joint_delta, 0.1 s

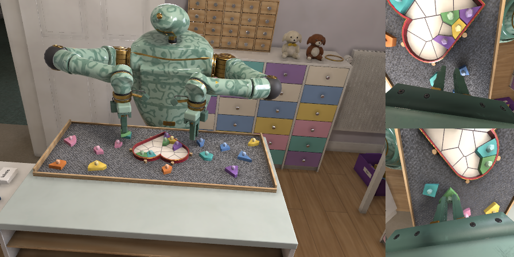R joints 120 40 -100 115 135 -103 -3, 454 -151 82, 0 0 -100, 95 32 0, 13. L joints 107 35 -86 113 134 -115 5, 455 121 72, 0 0 -100, -93 37 0, 20. Torso joints 236. Base. Camera 1533 108 734, -86 1 -51, -3 100 6

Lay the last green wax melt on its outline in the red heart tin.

R460393548438501474347496 L478579525512511463364500 B500500500
